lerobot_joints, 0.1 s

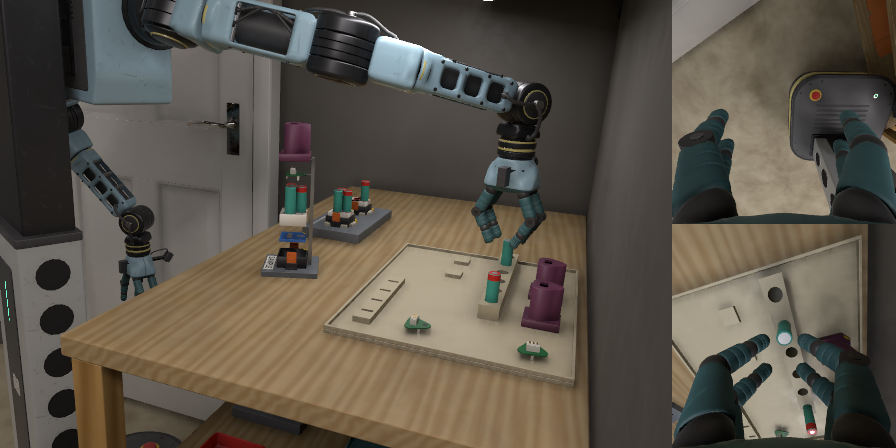R joints 69 63 -80 43 90 -77 56, 479 -602 944, 1 0 -100, 23 -97 0, 28, tips 18 -22 131, 19 22 131, -19 22 131, -19 -22 131. L joints -9 38 -56 78 -161 43 -41, 182 248 588, 0 0 -100, 0 -100 0, 112, tips 19 66 131, 19 -66 131, -19 -66 131, -19 66 131. Torso joints 791. Base. Camera -372 -1151 1224, 63 73 -27, 77 -64 5
{"right_j1.pos": 69.1, "right_j2.pos": 63.5, "right_j3.pos": -79.8, "right_j4.pos": 43.3, "right_j5.pos": 90.1, "right_j6.pos": -77.1, "right_j7.pos": 55.7, "right_grip.pos": 25, "right_thumb_x.pos": 18.4, "right_thumb_y.pos": -22.2, "right_thumb_z.pos": 130.9, "right_index_x.pos": 18.6, "right_index_y.pos": 21.9, "right_index_z.pos": 130.9, "right_middle_x.pos": -18.6, "right_middle_y.pos": 21.9, "right_middle_z.pos": 130.8, "right_ring_x.pos": -18.6, "right_ring_y.pos": -21.5, "right_ring_z.pos": 130.8, "left_j1.pos": -8.7, "left_j2.pos": 37.7, "left_j3.pos": -55.6, "left_j4.pos": 78.2, "left_j5.pos": -161.4, "left_j6.pos": 43.0, "left_j7.pos": -41.1, "left_grip.pos": 100, "left_thumb_x.pos": 18.6, "left_thumb_y.pos": 66.1, "left_thumb_z.pos": 131.1, "left_index_x.pos": 18.6, "left_index_y.pos": -66.1, "left_index_z.pos": 131.0, "left_middle_x.pos": -18.6, "left_middle_y.pos": -66.1, "left_middle_z.pos": 131.0, "left_ring_x.pos": -18.6, "left_ring_y.pos": 66.1, "left_ring_z.pos": 131.0, "t1.pos": 791.2, "forward.pos": 0.0, "left.pos": 0.0, "turn_left.pos": 0.0}

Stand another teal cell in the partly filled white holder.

{"right_j1.pos": 68.2, "right_j2.pos": 61.8, "right_j3.pos": -79.8, "right_j4.pos": 40.6, "right_j5.pos": 90.3, "right_j6.pos": -76.5, "right_j7.pos": 54.7, "right_grip.pos": 25, "right_thumb_x.pos": 18.4, "right_thumb_y.pos": -21.6, "right_thumb_z.pos": 130.9, "right_index_x.pos": 18.6, "right_index_y.pos": 22.0, "right_index_z.pos": 130.9, "right_middle_x.pos": -18.6, "right_middle_y.pos": 21.7, "right_middle_z.pos": 131.0, "right_ring_x.pos": -18.6, "right_ring_y.pos": -21.9, "right_ring_z.pos": 130.9, "left_j1.pos": -8.7, "left_j2.pos": 37.7, "left_j3.pos": -55.6, "left_j4.pos": 78.2, "left_j5.pos": -161.4, "left_j6.pos": 43.0, "left_j7.pos": -41.1, "left_grip.pos": 100, "left_thumb_x.pos": 18.6, "left_thumb_y.pos": 66.1, "left_thumb_z.pos": 131.0, "left_index_x.pos": 18.6, "left_index_y.pos": -66.1, "left_index_z.pos": 131.0, "left_middle_x.pos": -18.6, "left_middle_y.pos": -66.1, "left_middle_z.pos": 131.0, "left_ring_x.pos": -18.6, "left_ring_y.pos": 66.1, "left_ring_z.pos": 131.0, "t1.pos": 791.2, "forward.pos": 0.2, "left.pos": 0.1, "turn_left.pos": 0.0}
